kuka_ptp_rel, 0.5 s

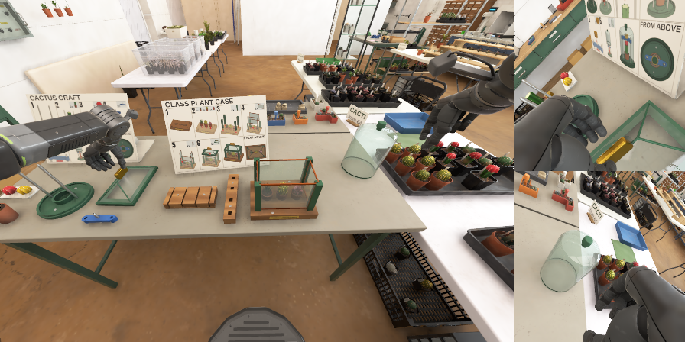R joints 146 72 -119 107 78 -87 59, 460 -419 300, 0 0 -100, 88 -48 0, 16, tips 15 25 124, 15 69 126, 6 43 74, -10 40 66, -22 39 60. L joints 108 47 -120 65 67 -82 101, 588 512 113, 1 5 -100, -18 -98 -5, 31, tips 15 -23 125, 21 -70 125, 4 -70 125, -13 -70 122, -27 -72 109. Torso joints 262. Base. Head -1 40. Camera 111 -1 535, 72 -1 -69, -1 -100 0

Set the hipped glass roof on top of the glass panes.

R: GRIP(16.0)
L: PTP_REL {A1 -0.10, A2 -0.78, A3 -0.83, A4 -1.98, A5 1.14, A6 0.14, A7 -0.15}
L: GRIP(30.7)
